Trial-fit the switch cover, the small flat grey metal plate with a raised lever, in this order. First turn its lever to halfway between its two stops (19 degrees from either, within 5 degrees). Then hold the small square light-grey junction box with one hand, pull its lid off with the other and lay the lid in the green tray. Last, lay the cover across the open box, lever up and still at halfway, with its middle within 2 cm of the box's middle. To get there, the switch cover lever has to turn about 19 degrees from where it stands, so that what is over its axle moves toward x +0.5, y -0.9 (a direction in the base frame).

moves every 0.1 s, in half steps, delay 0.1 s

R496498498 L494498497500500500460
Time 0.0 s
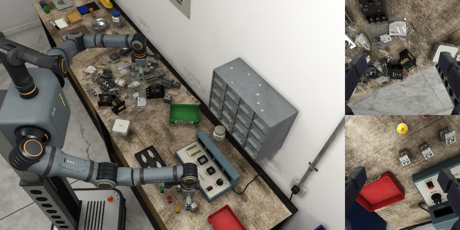C552 R519839398500600500497500600106e437783396 L461814565500600500503500400106e380764573

L493502505502500502460
L492510519504502504460
L490522539503500506460
L487532557505500509460
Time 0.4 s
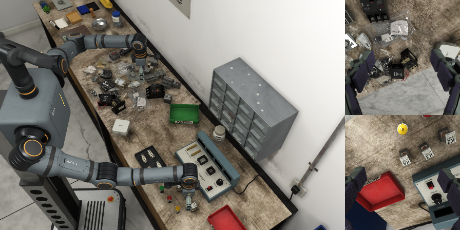C552 R518839398500600500497500600106e437783396 L461816567498600501502501400079e380766572

L481540577505496511460
L476544590503492510460
L469546602501484510460
L462546607499478508472
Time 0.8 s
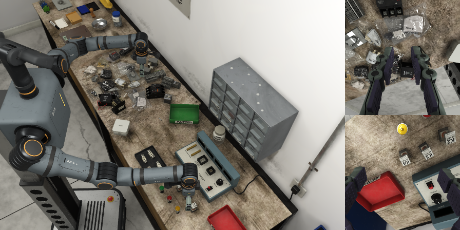C552 R519839398500600500497500600106e437783396 L458823580492600502505503400020e381769571

L458544609497474506500
L452542608498470504500
L450542606496468502500
L446542604496466500500
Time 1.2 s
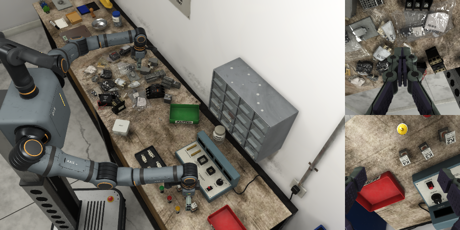C552 R518839398500600500497500600106e437783396 L452830597488599499518501402000e381769571

L445544601498466496500
L443546597501466492500
L444548589505470490500
L447548575507474487500
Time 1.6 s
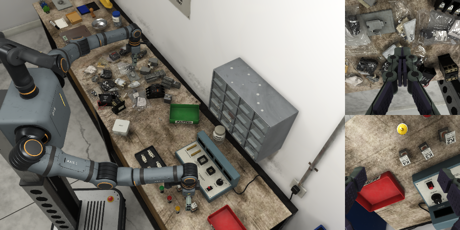C552 R519840398500600500497500600106e437783396 L443839616491599493539497408000e383770571

L457542558511482487500
L464536543513488487500
L476524526511494491500
hold
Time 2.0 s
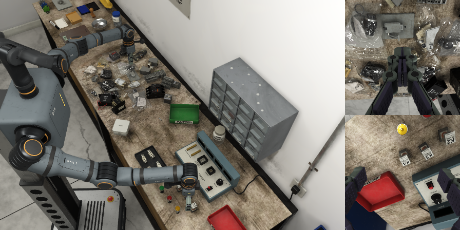C552 R518839398500600500497500600106e437783396 L436847626499600498548499412000e381769571

hold
L496496498502500500500
L498496498
hold
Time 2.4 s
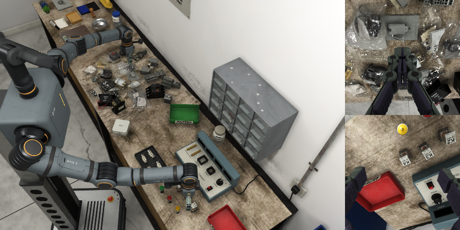C552 R518840398500600500497500600106e437783396 L435848627500600500549500413000e379769571

hold
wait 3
L495496493
L493494491
hold
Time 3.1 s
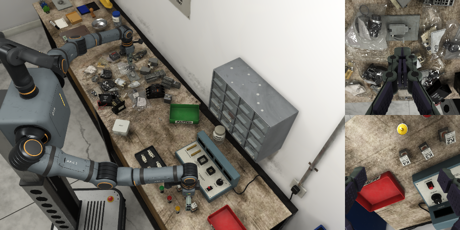C552 R518840398500600500497500600106e437783396 L435848627500600500549500413000e379769571

hold
hold
hold
L496508496502500498500
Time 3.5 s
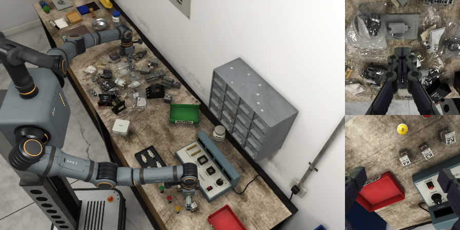C552 R518839398500600500497500600106e437783396 L434848627500600500549500413000e378768572

L496522496502500496500
L495540493505500492500
L494552495505500490500
L495560493505500490500
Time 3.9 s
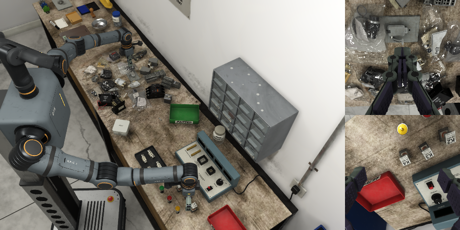C552 R518839398500600500497500600106e437783396 L434851627502600501549500413000e378769571

L497560494505500490500
L499552494505500490500
L496540496505500492500
L496524496
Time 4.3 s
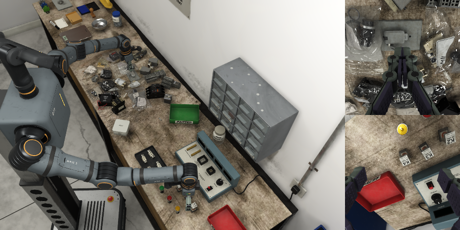C552 R518840398500600500497500600106e437783396 L434863626508600504549500413000e378775569

hold
hold
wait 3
L498506498502500496500
L498518500505500494500
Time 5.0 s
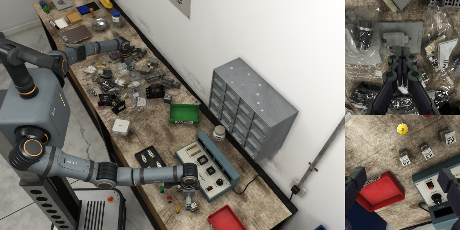C552 R518840398500600500497500600106e437783396 L434865626509599505549500413000e378777568

L500524498505500494500
L501520494
L501516492
L501514492500500498500
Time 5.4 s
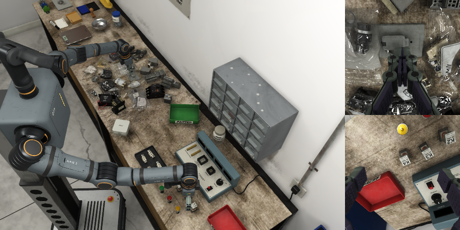C552 R518839398500600500497500600106e437783396 L434869626512599507549500413000e378778566

L499516492
L499518494
L498514496
hold
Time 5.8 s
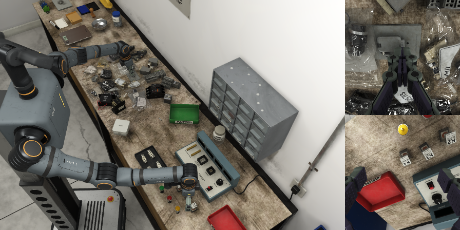C552 R518840398500600500497500600106e437783396 L435870625513599507548500412000e379780566

hold
hold
L496504498
hold
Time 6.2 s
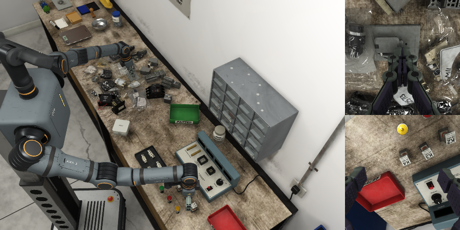C552 R518839398500600500497500600106e437783396 L435871625512599507548500413000e380780565

hold
L496504498
hold
hold
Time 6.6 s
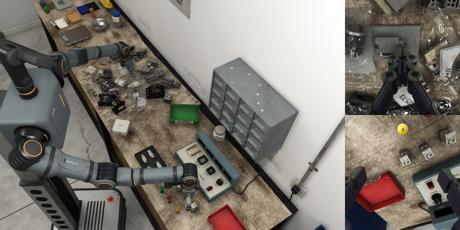C552 R518840398500600500497500600106e437783396 L435872625513599507548500413000e380781565

hold
hold
R493490511504504502500 L496484500
R487482527507508507500 L496466496
R482472547513514511500 L502450478502504502500
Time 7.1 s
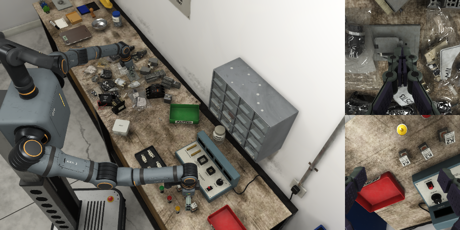C552 R518839399499600501498499600106e437783396 L435871625512599507549500413000e380781565

R475464558517518516500 L509448449502508504500
R470458568522524520500 L516462411499512508500
R469454575526526524500 L521480381497516508500
R471454578528528527500 L522490363497520510500
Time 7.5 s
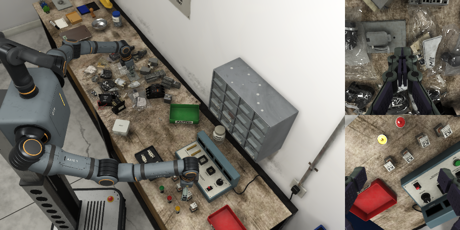C552 R514833409491599511510490599106e438781398 L437864617510599507545502410000e372773570

R475456578528528527500 L521494359497522508540
R475458574528530527500 L517494359497522506540
R477458572528530525500 L513492359498520504540
R478462566530528525500 L509490356498522500540
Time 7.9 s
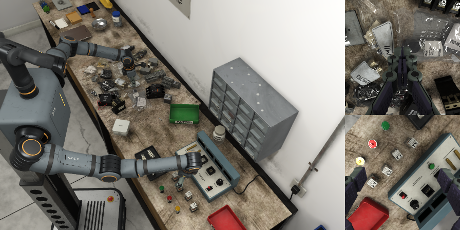C552 R511826423479593529529478593106e441777400 L441864593506600506533503406000e367770571

R482462563530528525500 L505488356498522498540
R485466559530528527500 L501488357497524494540
R489470557530530527500 L495486357497522492540
R489472553530530525500 L489484358497524488540
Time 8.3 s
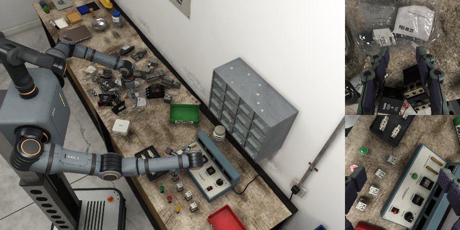C552 R508821432473585545546470584106e442774400 L443863573508600505522503403043e364770570

R491474549528530525500 L483484360497524484540
R492474545528528525500 L475482361498524480533
R494476544528528525500 L466482364498524476500
R496478542530528525500 L458480368499526472500
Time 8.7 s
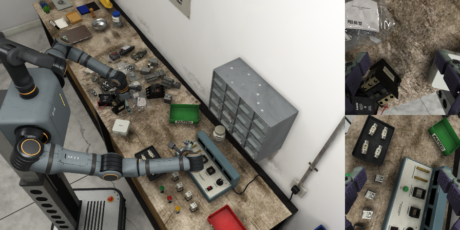C552 R507816443470570565566466567106e442774400 L440860546518598502507501400103e359771569

R498480540530530525500 L449482375499526468500
R499482534528528523500 L444486392499526468500
R499484530524524520500 L444492415499524470500
R498488522519518516500 L451506445496520480500
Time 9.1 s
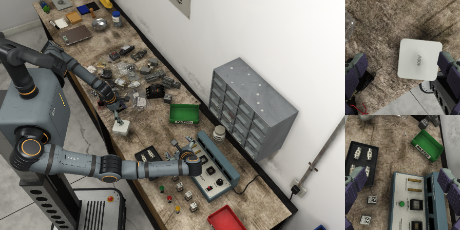C552 R508813450474554580580467549106e441776399 L432858526536593499492501400104e348773565

R500490518515514511500 L463516470495516488500
R499494510509510507500 L479516490
hold
hold
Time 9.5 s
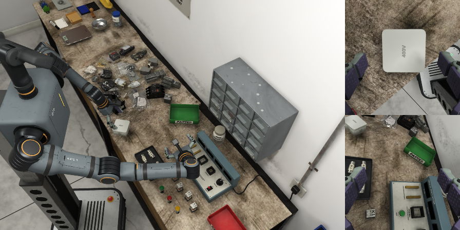C552 R508812453477546585586469541106e440778399 L426860521542590494484501401104e340772561

hold
hold
hold
hold
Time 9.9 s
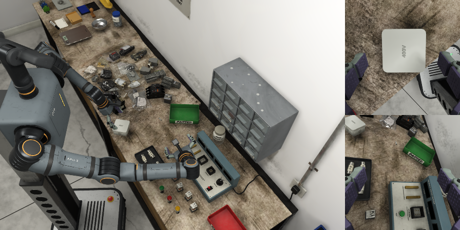C552 R508812453477546586587469539106e440779399 L426860521542590493483500401104e340772562

R496496498 L498500500
R494496495 L498500502
R492496495
hold
hold
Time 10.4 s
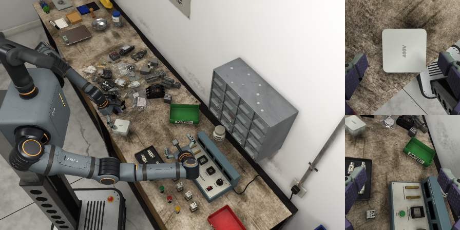C552 R508812453477546586587469539106e439779399 L426860521542590493483500401104e340771562

hold
L498512496
L501528494502502502500
L501540492
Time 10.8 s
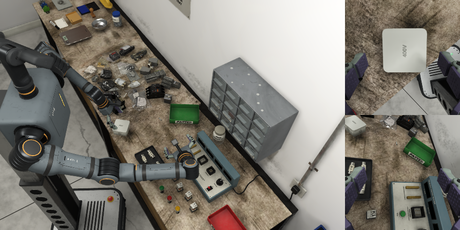C552 R507812453477546586587469539106e439780399 L426861521542590493483500401104e339772561

R496496498 L503540490
L503536492500502500500
L505532494
L502520498
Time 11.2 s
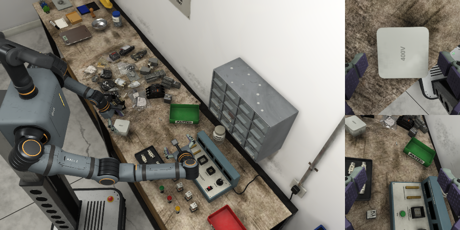C552 R507812452477546586587469539106e439780399 L427868520541591493482501402104e332784547

L502510498
hold
L498498498
hold
